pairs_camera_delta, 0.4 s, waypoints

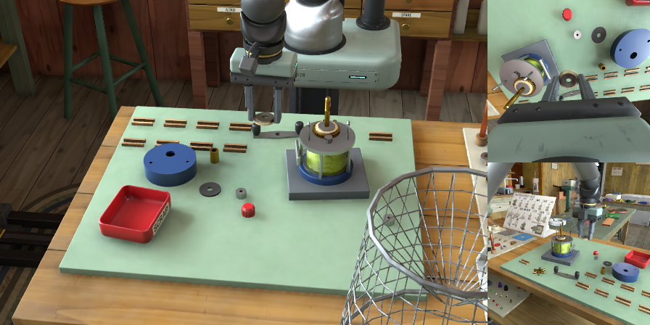R 38 -88 1306, 3 81 59, -97 -11 20, 37. Base. Camera 855, -3 -80 -59

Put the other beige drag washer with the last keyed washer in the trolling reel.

position x=+99 y=-49 z=-38 rotation rx=+0.0 ry=-8.9 rz=-6.7 grip=-6 | base forward=+0 left=+0 turn_left=+0.0
